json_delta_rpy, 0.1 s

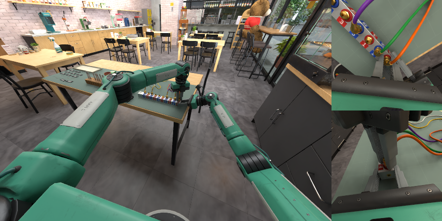R 768 90 20, 12 92 -38, 99 -13 0, 35. L 775 100 50, -1 0 -100, 54 -84 0, 15. Camera 139 23 474, 74 20 -64, 26 -97 0

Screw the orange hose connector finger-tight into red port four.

{"right": {"grip": 0.22}, "left": {"position": {"x": -0.6, "y": 0.1, "z": 0.9}, "rotation": {"roll": -0.1, "pitch": 0.1, "yaw": -11.3}, "grip": 0.09}}
